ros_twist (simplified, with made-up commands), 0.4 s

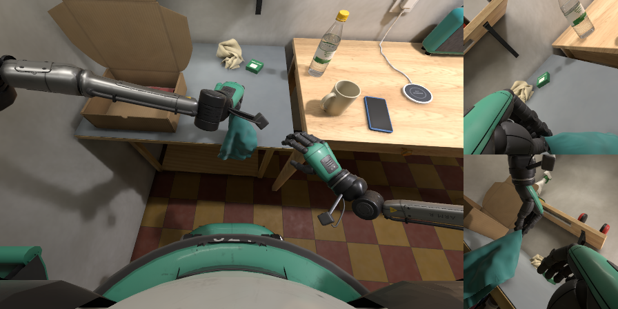R 375 -176 71, 58 40 -71, 58 40 71, 60, tips 15 9 124, 21 84 125, 4 85 125, -12 85 121, -28 87 109. L 504 -10 117, 27 -4 -96, -91 31 -27, 0, tips 13 -40 125, 21 -50 125, 4 -51 126, -13 -47 121, -28 -49 109. Base. Head 0 55. Camera 129 0 542, 45 0 -89, 0 -100 0

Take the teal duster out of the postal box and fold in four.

right_twist: {linear: {x: 0.000, y: 0.000, z: 0.000}, angular: {x: 0.00, y: 0.00, z: 0.00}}
right_gripper: {position: 0.060}
right_thumb: {thumb_x: 0.000, thumb_y: 0.000, thumb_z: 0.000}
right_index: {index_x: 0.000, index_y: 0.000, index_z: 0.000}
right_middle: {middle_x: 0.000, middle_y: 0.000, middle_z: 0.000}
right_ring: {ring_x: 0.000, ring_y: 0.000, ring_z: 0.000}
right_little: {little_x: 0.000, little_y: 0.000, little_z: 0.000}
left_twist: {linear: {x: 0.040, y: 0.017, z: -0.036}, angular: {x: 0.10, y: 0.01, z: -0.15}}
left_gripper: {position: 0.000}
left_thumb: {thumb_x: 0.000, thumb_y: 0.000, thumb_z: 0.000}
left_index: {index_x: 0.000, index_y: 0.000, index_z: 0.000}
left_middle: {middle_x: 0.000, middle_y: 0.000, middle_z: 0.000}
left_ring: {ring_x: 0.000, ring_y: 0.000, ring_z: 0.000}
left_little: {little_x: 0.000, little_y: 0.000, little_z: 0.000}
cmd_vel: {linear: {x: 0.000, y: 0.000}, angular: {z: 0.000}}
head: {pan: 0.00, tilt: 0.00}
